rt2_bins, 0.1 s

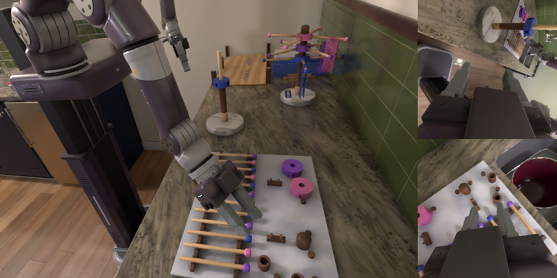R 530 -438 89, 61 -35 -72, -51 -86 -1, 37. L 258 265 203, 37 -67 -64, 12 -66 75, 66. Base. Camera 537 -739 508, -18 80 -57, 98 14 -11

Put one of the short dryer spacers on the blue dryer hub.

0 131 121 126 128 128 128 155 128 128 128 128 128 128 76 128 128 128
